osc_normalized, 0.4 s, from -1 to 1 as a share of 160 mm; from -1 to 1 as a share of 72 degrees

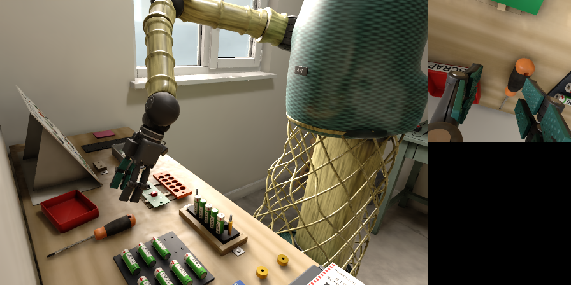R 806 91 91, 46 9 -88, -23 97 -2, 56. Base. Camera 872 729 484, -41 -83 -38, -91 42 6

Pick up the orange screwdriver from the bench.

[0.148, 0.182, 0.027, 0.039, -0.108, 0.015, 0.00, 0.000, 0.000, 0.000]
